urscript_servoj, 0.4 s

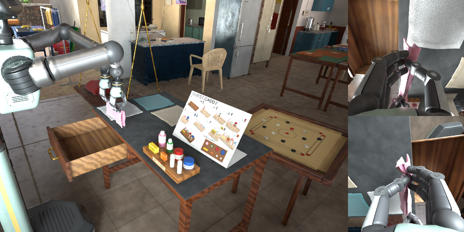R joints 104 13 -112 92 -72 13 -10, 536 -48 957, 0 -2 -100, -100 4 0, 1, tips 0 -1 141, 23 11 144, 0 18 147, -23 10 144. L joints 107 24 -116 99 -69 12 -18, 539 124 958, 2 0 -100, 100 -2 2, 0, tips 0 8 143, 23 -3 143, 0 -10 148, -23 0 145. Torso joints 761. Base. Camera -5 -1254 1565, 56 70 -45, 79 -61 4
servoj([1.8224, 0.2314, -1.9571, 1.5996, -1.2544, 0.2248, -0.1752]) # right
rq_move(253) # right
set_thumb([0.000, -0.001, 0.141]) # right
set_index([0.023, 0.011, 0.144]) # right
set_middle([0.000, 0.018, 0.147]) # right
set_ring([-0.023, 0.010, 0.144]) # right
servoj([1.8751, 0.4266, -2.0310, 1.7260, -1.1973, 0.2029, -0.3179]) # left
rq_move(255) # left
set_thumb([0.000, 0.008, 0.143]) # left
set_index([0.023, -0.003, 0.143]) # left
set_middle([0.000, -0.010, 0.148]) # left
set_ring([-0.023, 0.000, 0.145]) # left
set_torso([0.761])
set_base([0.000, 0.000, 0.0000])

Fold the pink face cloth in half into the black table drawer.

servoj([1.8388, 0.1906, -1.9656, 1.7377, -1.2072, 0.1972, -0.0125]) # right
rq_move(255) # right
set_thumb([0.000, 0.011, 0.134]) # right
set_index([0.023, 0.009, 0.143]) # right
set_middle([0.000, 0.003, 0.142]) # right
set_ring([-0.023, 0.007, 0.142]) # right
servoj([1.8849, 0.5524, -2.0376, 1.9396, -1.1961, 0.1251, -0.2343]) # left
set_thumb([0.000, -0.007, 0.135]) # left
set_index([0.023, -0.003, 0.142]) # left
set_middle([0.000, 0.006, 0.141]) # left
set_ring([-0.023, 0.007, 0.142]) # left
set_torso([0.763])
set_base([0.000, 0.000, -0.0002])
